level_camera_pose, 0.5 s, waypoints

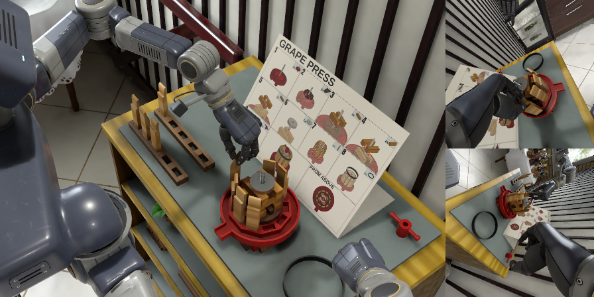R 254 906 499, 46 82 34, -59 0 81, 29, tips 15 16 125, 15 77 125, 6 43 74, -10 41 66, -21 39 60. L 33 949 816, 0 100 0, -80 0 60, 1, tips 14 -37 124, 21 -55 125, 2 -52 125, -10 -43 56, -22 -42 51. Base. Camera 1143, 0 75 66, 100 0 0
R563727375546582534441500581029t500500500i500500500m500500500r500500500l500500500 L508737454500600500420500560001t500500500i500500500m500500500r500500500l500500500 B500500500

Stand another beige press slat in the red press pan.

R563726375546582534441500581029i500499500m500500499r500500499 L510738453500600500420500561000t501472487i498516493m503512493r500501500
